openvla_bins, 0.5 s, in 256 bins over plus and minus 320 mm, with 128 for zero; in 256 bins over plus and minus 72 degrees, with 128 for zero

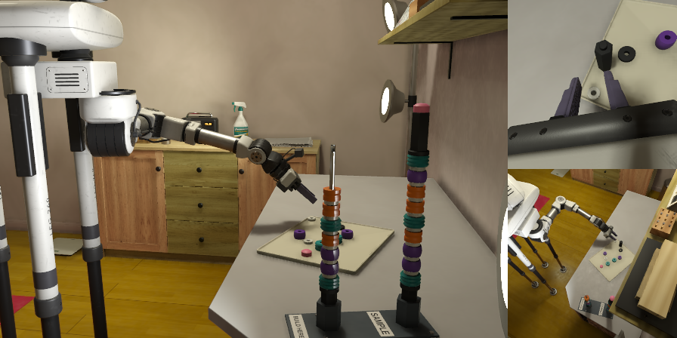R 184 91 1539, 74 65 15, 2 20 -98, 35. Base. Camera 499, -1 -98 -21

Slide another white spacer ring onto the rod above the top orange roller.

128 137 133 128 128 128 81 128 128 128
